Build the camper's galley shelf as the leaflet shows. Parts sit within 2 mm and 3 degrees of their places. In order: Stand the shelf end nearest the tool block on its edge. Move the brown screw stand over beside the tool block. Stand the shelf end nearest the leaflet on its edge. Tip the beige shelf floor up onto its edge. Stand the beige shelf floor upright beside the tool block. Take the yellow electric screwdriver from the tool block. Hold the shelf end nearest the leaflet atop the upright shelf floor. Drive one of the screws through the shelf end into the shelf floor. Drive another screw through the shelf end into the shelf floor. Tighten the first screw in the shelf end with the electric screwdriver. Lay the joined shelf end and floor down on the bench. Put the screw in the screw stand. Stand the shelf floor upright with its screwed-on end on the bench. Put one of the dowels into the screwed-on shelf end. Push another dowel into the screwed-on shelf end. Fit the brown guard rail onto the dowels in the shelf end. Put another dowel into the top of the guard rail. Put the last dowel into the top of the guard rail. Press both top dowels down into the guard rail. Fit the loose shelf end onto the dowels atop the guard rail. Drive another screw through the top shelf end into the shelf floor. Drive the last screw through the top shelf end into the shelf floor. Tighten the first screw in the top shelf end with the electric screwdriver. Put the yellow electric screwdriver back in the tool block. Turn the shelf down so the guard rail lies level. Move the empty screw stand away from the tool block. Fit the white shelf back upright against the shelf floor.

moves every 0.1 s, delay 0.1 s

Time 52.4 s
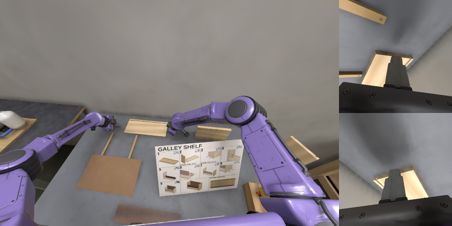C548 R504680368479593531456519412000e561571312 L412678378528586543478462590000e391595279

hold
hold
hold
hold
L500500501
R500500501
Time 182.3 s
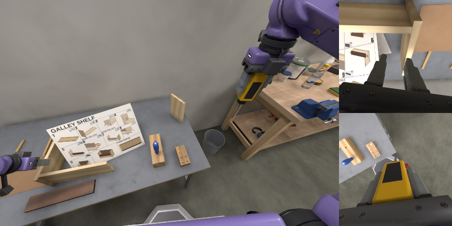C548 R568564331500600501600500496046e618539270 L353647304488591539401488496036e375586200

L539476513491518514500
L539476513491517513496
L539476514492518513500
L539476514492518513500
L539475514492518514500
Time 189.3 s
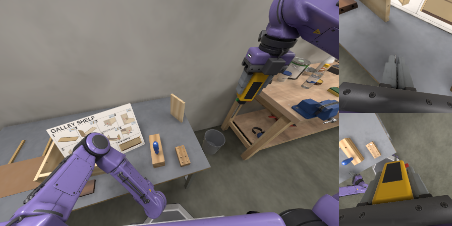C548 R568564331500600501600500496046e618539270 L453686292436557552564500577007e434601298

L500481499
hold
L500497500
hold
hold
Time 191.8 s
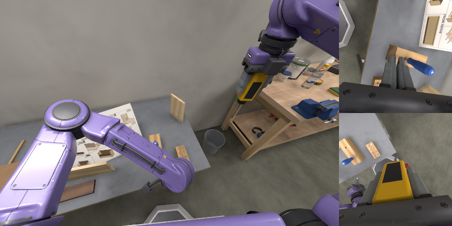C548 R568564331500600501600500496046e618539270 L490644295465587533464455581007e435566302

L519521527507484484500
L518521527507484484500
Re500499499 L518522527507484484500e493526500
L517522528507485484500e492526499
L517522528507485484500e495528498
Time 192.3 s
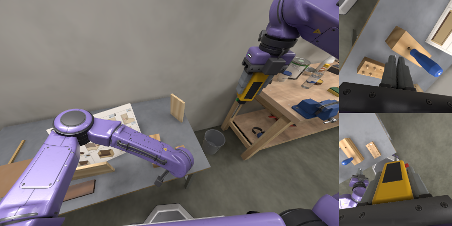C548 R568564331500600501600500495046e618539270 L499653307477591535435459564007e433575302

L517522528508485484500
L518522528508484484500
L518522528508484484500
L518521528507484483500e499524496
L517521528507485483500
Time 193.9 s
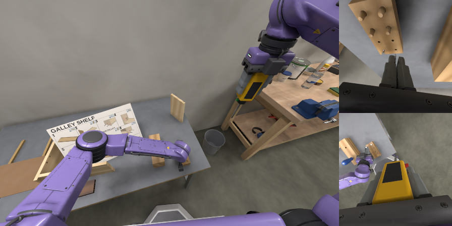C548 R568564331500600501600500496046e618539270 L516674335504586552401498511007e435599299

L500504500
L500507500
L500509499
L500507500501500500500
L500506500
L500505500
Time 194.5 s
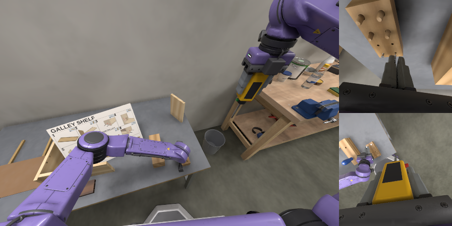C548 R568564331500600501600500496046e618539270 L516676335503586552401497511007e436600298

hold
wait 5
L499500499
hold
hold
hold
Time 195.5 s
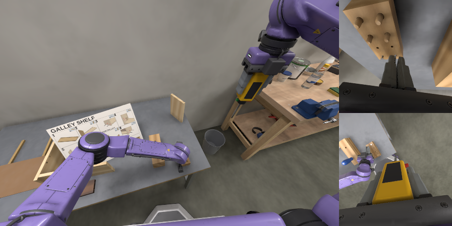C548 R568564331500600501600500496046e618539270 L516678335503585552401497511007e436600298

L500503500
L500506500
L500508500
L499508500
hold
hold
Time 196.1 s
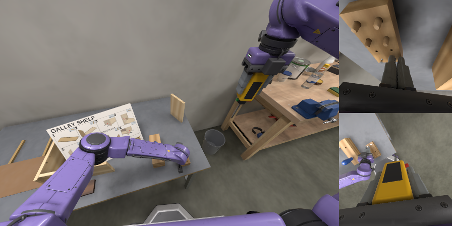C548 R568564331500600501600500496046e618539270 L516680335503585552401497511007e437601298

hold
hold
L500500499500500500512
hold
hold
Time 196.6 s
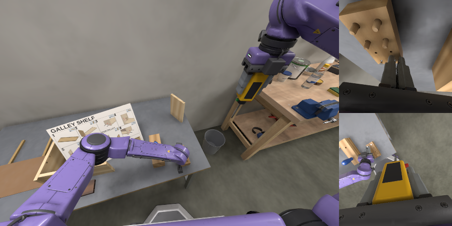C548 R568564331500600501600500496046e618539270 L516681335503585552401497511019e437601298

hold
hold
hold
L500495499
L500488498e496497501
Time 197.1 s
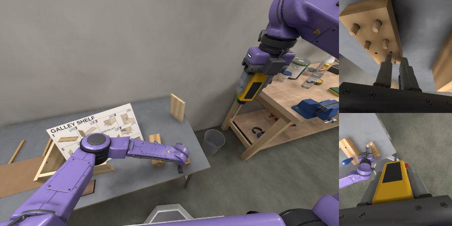C548 R568564331500600501600500496046e618539270 L516681335503585552401497511019e437602298

L499479494e493494502
L498472487e491490503
L499474485e493489503
L499483490e496493502
hold
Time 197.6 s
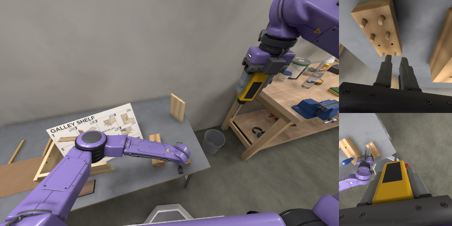C548 R568564331500600501600500496046e618539270 L516672332504585552401498511019e434598299

hold
L500500500
hold
L503490492499501497503
L507472480497502490500
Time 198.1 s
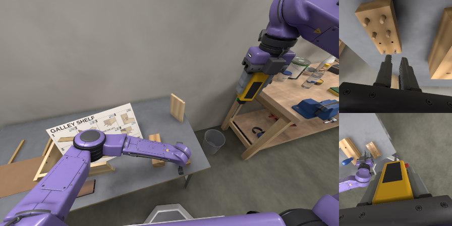C548 R568564331500600501600500496046e618539270 L516671331503585552401497511019e434598299

L509456470495502484500e473487499
L507446465494502482500e467487497
L501444464494501482504
L495443466493499482500
L487445472491496482503e459481490
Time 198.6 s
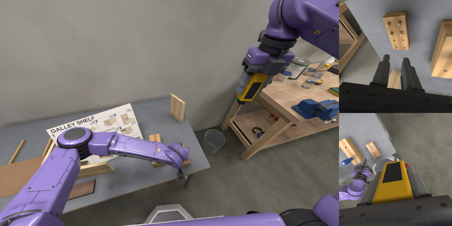C548 R568564331500600501600500496046e618539270 L518654319522586546402518513026e423593298

L477448479489493484500e454482485
L469456489488490486500e452485480
L463465500487487488500e453488476
L461476509486485490504e456491474
L459484515485484492500e460491473
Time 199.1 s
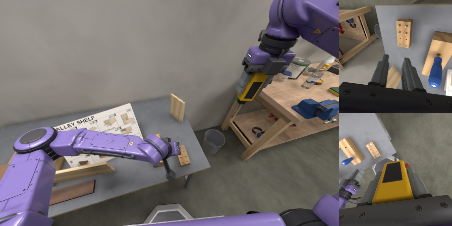C548 R568564331500600501600500496046e618539270 L509633312538585537409541498029e404585292

L459489519485483493500e464492473
L458493521486483494500e469496473
L457495521487482494503
L455498520487482494500
L453501520487482494500
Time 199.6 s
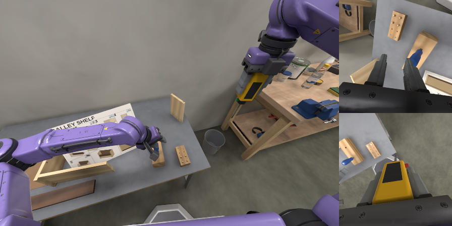C548 R568564331500600501600500496046e618539270 L491628319539588528418547466036e389583280

L451503519488482494500e477499470
L449504518488481494500e477500468
L447506517489481494500e480500468
L444507514489481495504e482499468
L442510511489481495500
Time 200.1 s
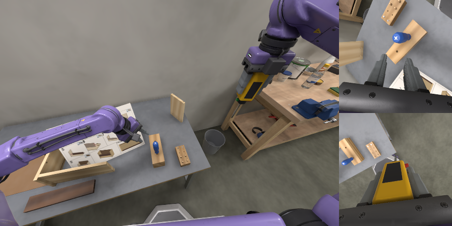C548 R568564331500600501600500496046e618539270 L469629327541588523437545437036e378582266

L439512507490480496500
L437514505490480497500
L436515501491480499500
L436516496491481499500
L436517492491481501500
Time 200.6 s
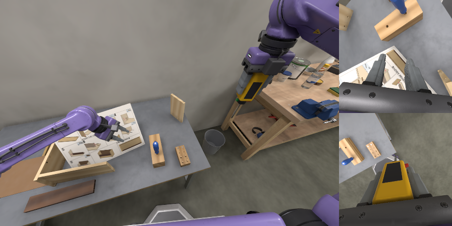C548 R568564331500600501600500496046e618539270 L443634331540589521461537416040e372580252

L435517488491482502500
L436517483491482503500
L437517479492483504500
L439517475492484506500
L440516472491485507500
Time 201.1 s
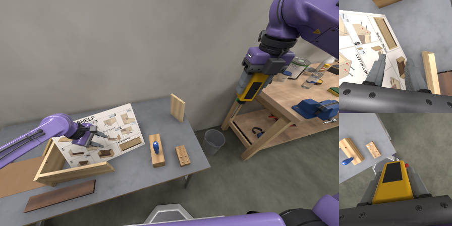C548 R568564331500600501600500496046e618539270 L415642325532593519485525404040e369578237

L441515468491485508500
L441514465491486509500
L442512462491486510500e502492472
Re500498500 L444509460490487511500e502490474
L445506457490488512500
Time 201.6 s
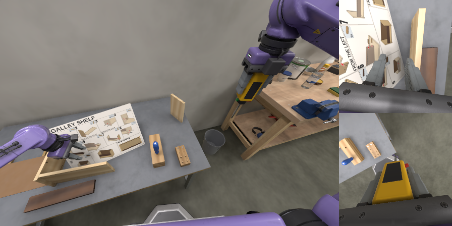C548 R568564331500600501600500496046e618539270 L390648312517598512505512401040e368576224

L446503455489489513500
L456505463491491511500
L473514477
L489518491
hold
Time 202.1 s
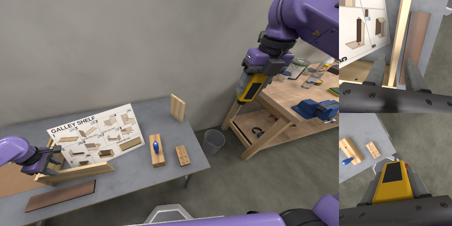C548 R568565331500600501600500496046e618539271 L369652296501600501520500402040e370573215

L500505501500500501500
hold
hold
hold
L500513500
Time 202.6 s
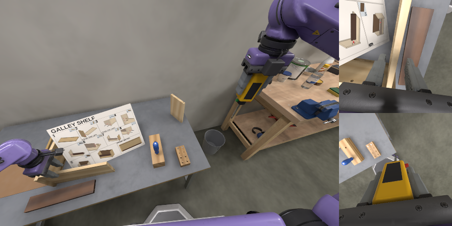C548 R568565331500600501600500496046e618539270 L369655295500600500520500402040e370573215

L501526500
L501537500
L501538500
L500537500
L500533500
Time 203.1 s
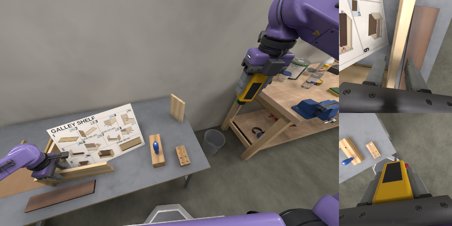C548 R568565331500600501600500496046e618539270 L369666295500600500520500402040e369575219

L500527500
L500519499
L500510500
hold
hold
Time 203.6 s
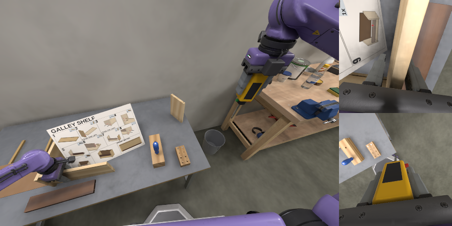C548 R568565331500600501600500496046e618539270 L369677295500600500520500402040e369577224

hold
L500500500500500500461
hold
hold
hold
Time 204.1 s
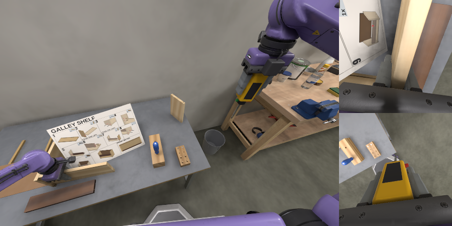C548 R568565331500600501600500496046e618539270 L369677295499600501520501402019e368577224

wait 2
L500486499
L499471498500500500500
L493460496507496501500
L487456491515493503500e510480453
L482457487520490505500
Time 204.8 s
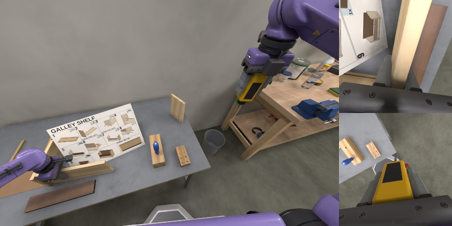C548 R568565331500600500600500496046e619539270 L369670294500600501521501402019e370576219

L480460485521490505500
L478467488521489504500
L478476491521489503500
L477483494521489502500
L477487496521489502500
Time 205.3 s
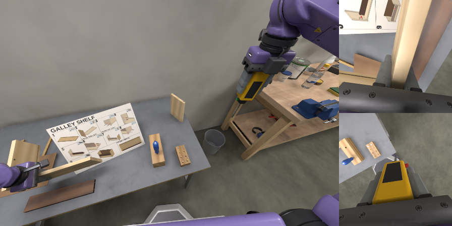C548 R568563331500600501600500496046e618538270 L360654290491595530534532412019e377567198

L476489496521489501500
L477489495521489501500
L476489495522490501500
L476489495522489502500
L476489495522489502500
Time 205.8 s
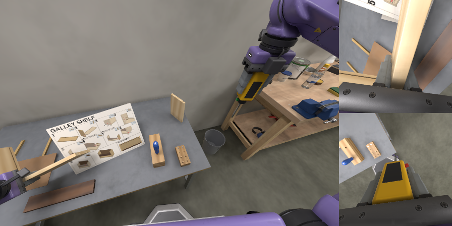C548 R568564331500600501600500496046e618538270 L350650288483581556547557432019e384569186

L477489495521489501500
L478488495521490501500
L482487495521491501500
L495482498521495502500e523534480
L511478502521501502500e537558475
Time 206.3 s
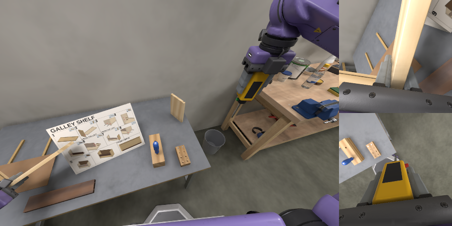C548 R568564331500600501600500496046e618538270 L340646287472560575555574461019e390575179

L523478506518505502500e536554479
L528480508515507502500e524530488
L527482508512507502500e509501494
L525484507510507502500e502490497
L524484506510507502500e501488497
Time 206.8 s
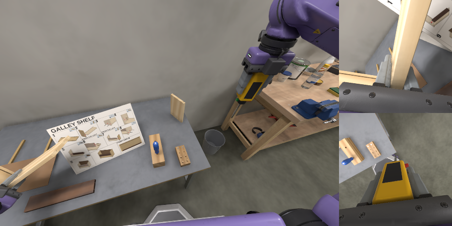C548 R568564331500600501600500496046e618539270 L347639289476538589552583479019e401591171

L525483506510507502500e500488498
L526482506511507502500e500491499
L528481506512507502500e500491499
L535476509515509503500e501495499
L541472510517511503500e501496499
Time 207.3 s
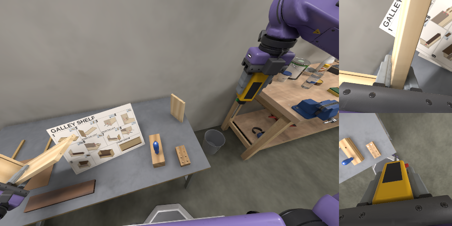C548 R568564331500600501600500496046e618539270 L358632292485524596549586486019e401585170

L546468511519513503500e501501500
L548468510520513503500e500504501
L549468510520513503500e496504504
L549468510520513503500e491502507
L549468510520514503500e486500510
